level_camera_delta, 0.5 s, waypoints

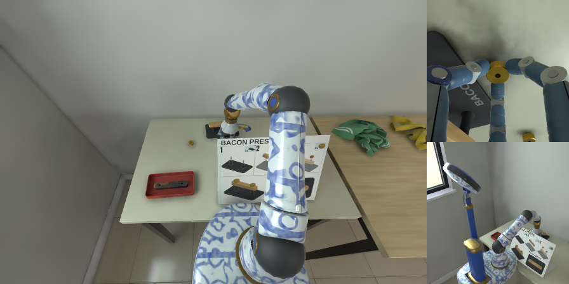R 82 710 574, -1 100 1, -74 0 -68, 23, tips 0 -20 145, 17 9 146, -16 9 146. Base. Head -1 52. Camera 1595, 0 79 62, 100 0 0

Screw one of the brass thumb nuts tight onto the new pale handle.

R506423555501435500485t500508497i489494495m512494494 B500500500 E499500
